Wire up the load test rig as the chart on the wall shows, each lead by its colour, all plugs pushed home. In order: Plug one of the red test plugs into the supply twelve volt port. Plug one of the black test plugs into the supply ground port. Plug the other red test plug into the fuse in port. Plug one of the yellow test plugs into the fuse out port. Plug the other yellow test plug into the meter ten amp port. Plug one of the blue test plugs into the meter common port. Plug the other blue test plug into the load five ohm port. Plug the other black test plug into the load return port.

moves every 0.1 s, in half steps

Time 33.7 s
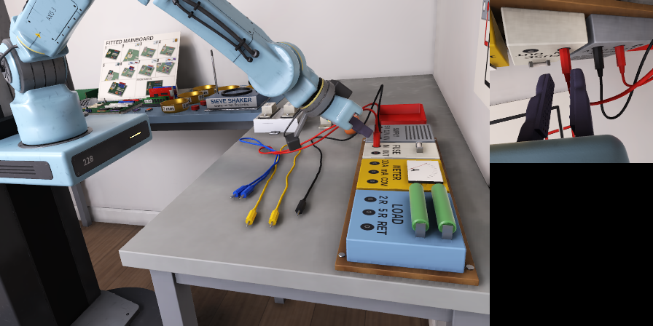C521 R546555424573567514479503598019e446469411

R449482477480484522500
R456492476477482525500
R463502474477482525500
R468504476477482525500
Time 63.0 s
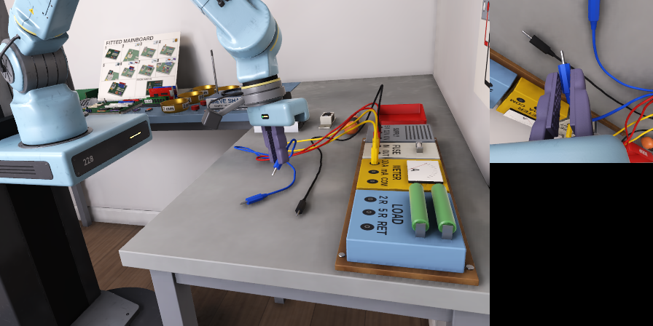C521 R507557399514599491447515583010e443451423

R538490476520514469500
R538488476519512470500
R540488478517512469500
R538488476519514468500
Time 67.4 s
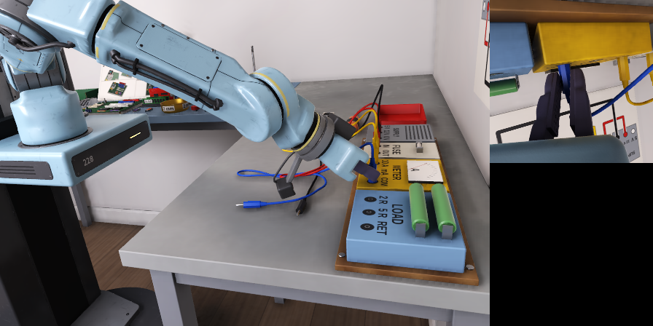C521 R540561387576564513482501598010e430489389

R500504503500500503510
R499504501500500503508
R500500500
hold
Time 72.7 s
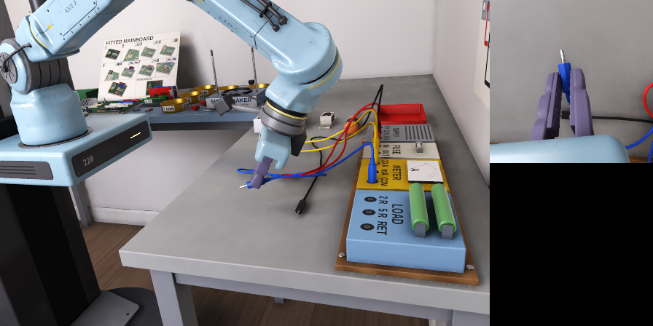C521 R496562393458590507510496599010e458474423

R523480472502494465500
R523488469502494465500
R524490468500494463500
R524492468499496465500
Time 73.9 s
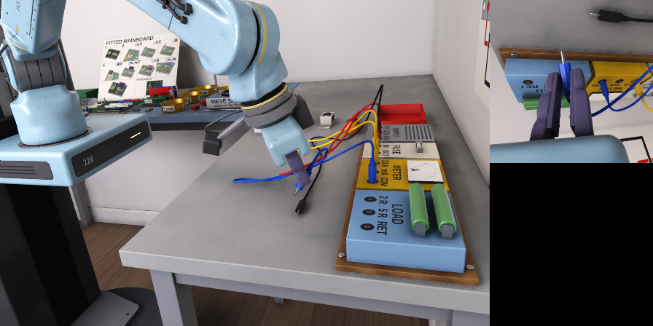C521 R513554373535593508492494599010e433465402

R524488468502494465500
R524488468502494465500
R527488471502494465500
R530494473500496463500
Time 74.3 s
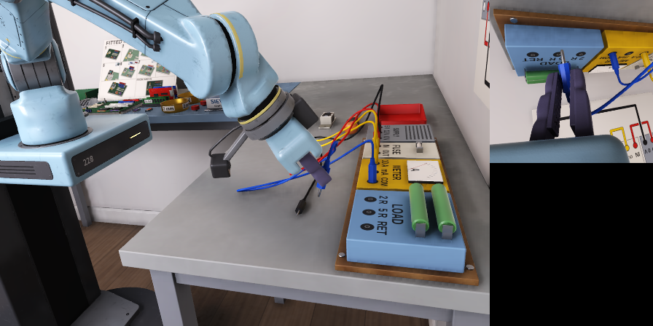C521 R519551366558581511486497599010e424472392

R534500478500496463500
R541514488500494466500
R545524498502496470500
R533520502502498482500
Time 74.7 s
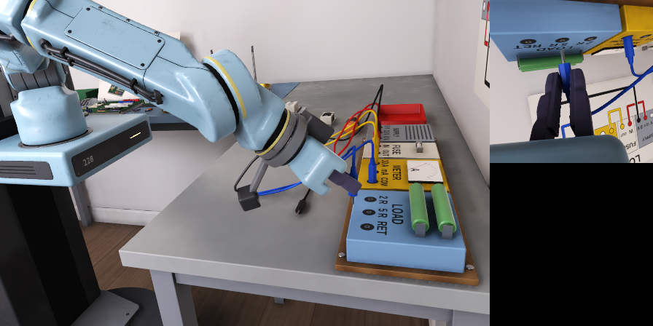C521 R528554364575565513482500598010e420487384

hold
R500500500
hold
hold
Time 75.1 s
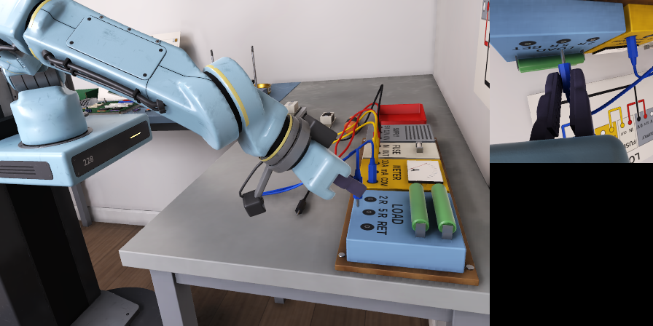C521 R528555364576564514482500598010e420490384

hold
hold
R513504504
R525506509
R520510506
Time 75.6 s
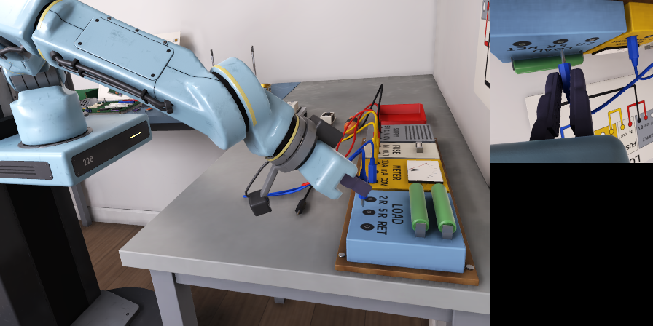C521 R531555365575564514482500598010e422491385

R507512501
R500512497
R500512500
hold
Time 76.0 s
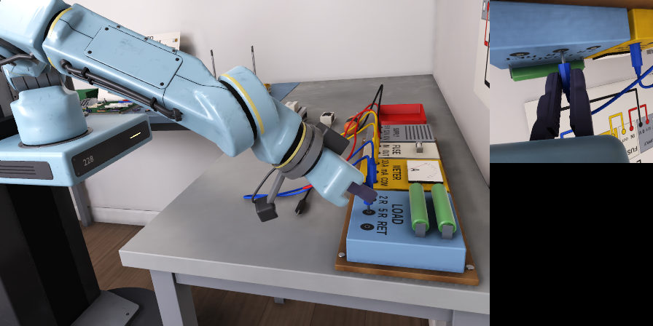C521 R532558365576564513482500598010e423493385

hold
hold
R499514501
R499524501
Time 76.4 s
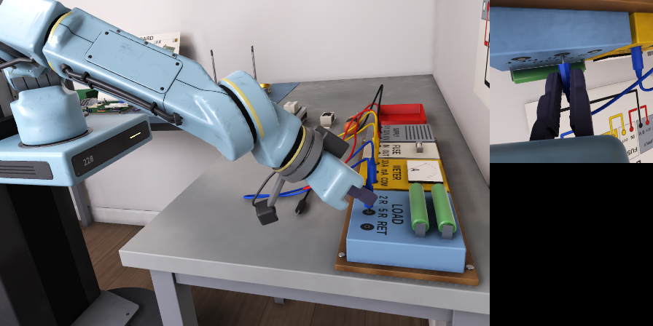C521 R532559364576564513482501598010e423494385

R499530501
R499532501
R500530503
hold
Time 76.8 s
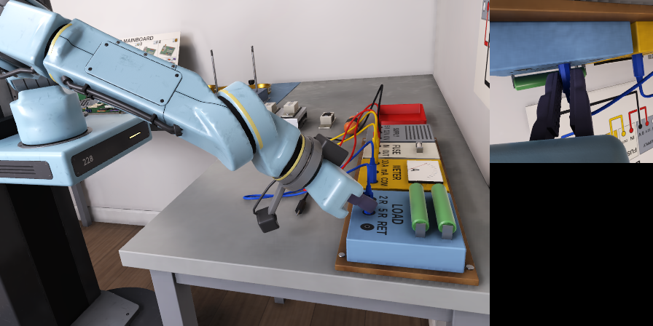C521 R532561364577563513482501598010e423496384

R499512501
R499504501
R499502501
hold
hold
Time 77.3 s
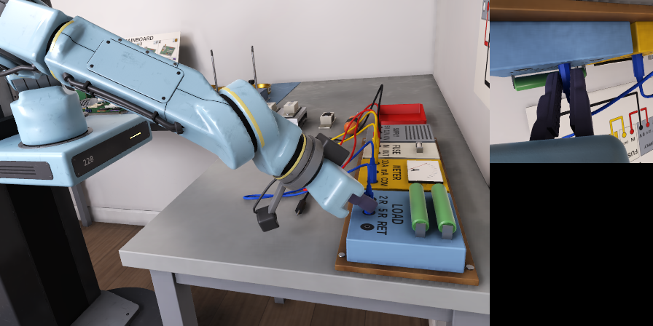C521 R532561364576564513482500598010e423496384

R499502501500500503510
R499502501500500503509
R499500501
hold
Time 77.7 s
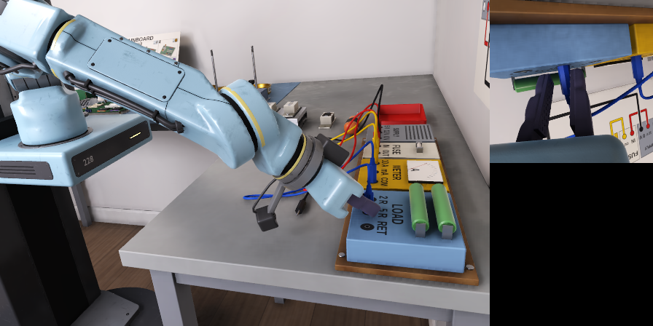C521 R532561365575564513482500598019e424495384

R486488500497498503500
R462470501493494510500
R450464504487490515500
R459476515481484521500
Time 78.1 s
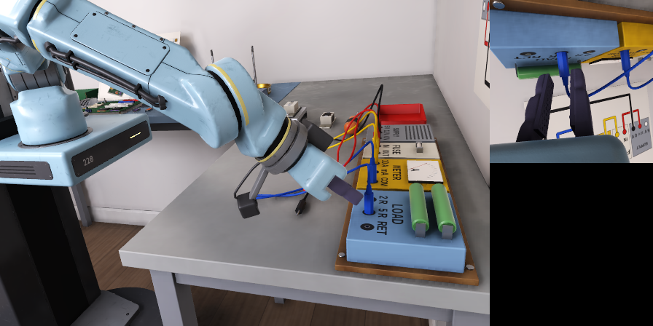C521 R525556365571570513478504598019e420486385

R472492525479482527500
R479498530477482528500
R480500528479484527500
R480500528479484527500
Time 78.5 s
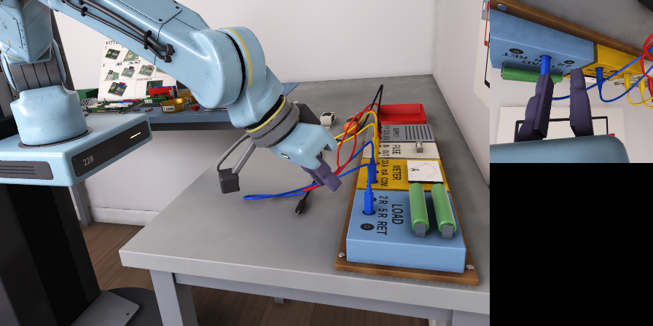C521 R519555371554584508464514592019e426472393

R480500528479482527500
R481500530477482528500
R481500527479484527500
R484500527477482525500
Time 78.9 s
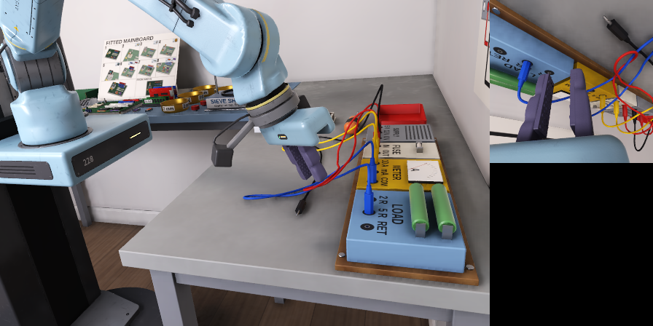C521 R515555377536593499449520584019e433463403

R486502525477482525500
R488502525479484527500
R490500524477484528500
R490502524477482528500
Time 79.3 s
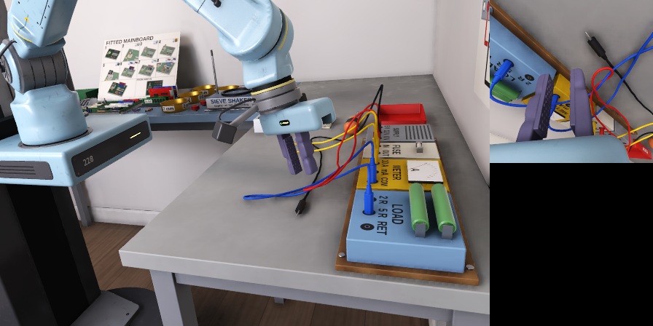C521 R512556382518597487435522572019e442458415

R493502524479482527500
R494504523477484525500
R496502521477484525500
R498502521479482527500
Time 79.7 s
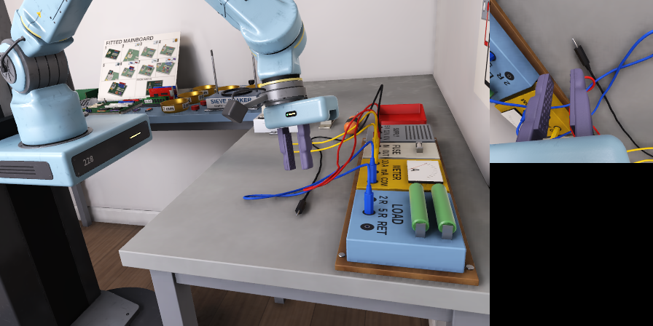C521 R510556387501596471422519559019e450457427

R498504518479482527500
R498504521476482527500
R498504521477484525500
R500506520479484527500
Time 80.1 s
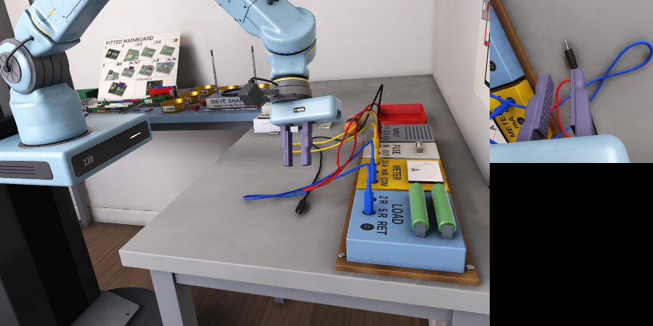C521 R510557391488589455412511546019e458459438

R500514511479484527500
R497526503477482525500
R496528499481486521500
R499516499
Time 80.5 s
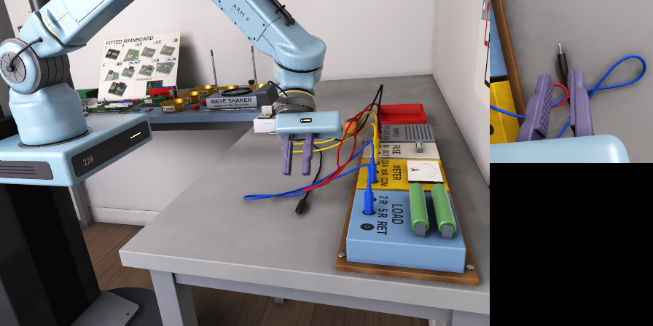C521 R509561393479577440406500534019e466466447

hold
hold
R500500500500500500500
R500512494
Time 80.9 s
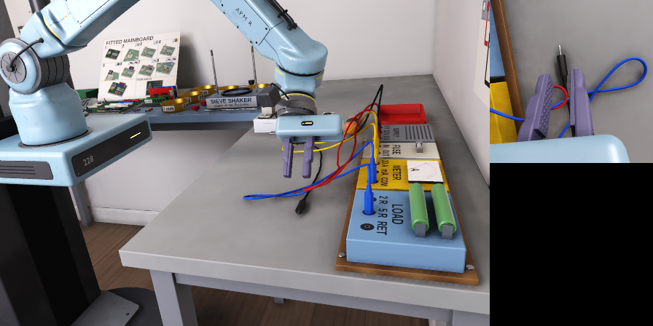C521 R509562392478577439406500534019e466467447

R503532486500502500500
R506542483500504500500
R504540484
R502532487e506528483
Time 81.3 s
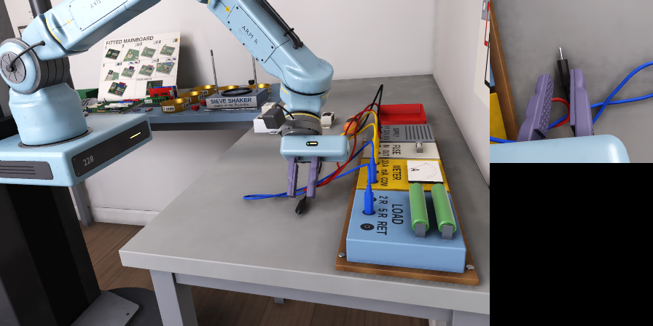C521 R510570389477577440406500535019e469474445

R500526492
R500516497
R501508499
R501502499
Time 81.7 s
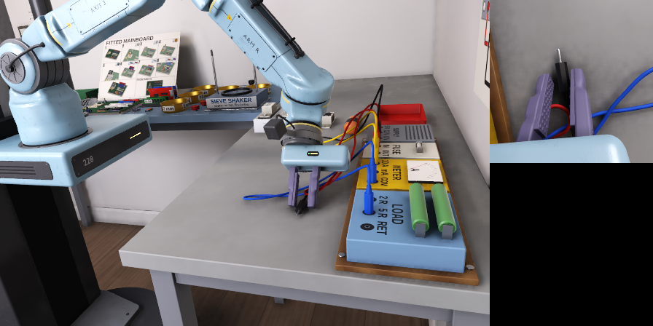C521 R510573388477577440406500535019e469477443

hold
hold
R501502499500500500481
hold
hold
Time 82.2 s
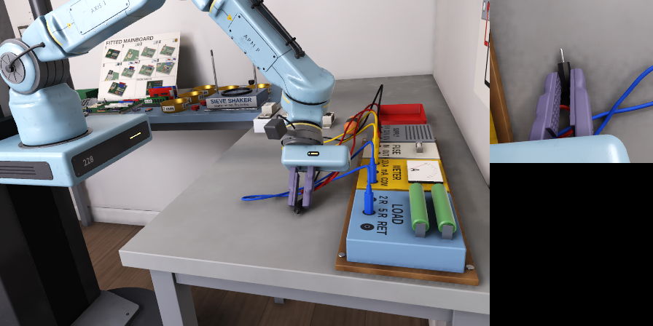C521 R510573388477576440406500535011e469477443

hold
hold
hold
R501486499504504493500
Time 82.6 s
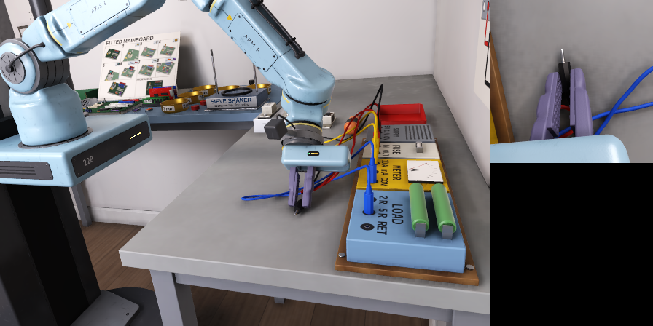C521 R510573388477577440407500536010e469477443

R501458499513510485500
R500444494520514478500
R501452490521516476500
R504468482520516475500
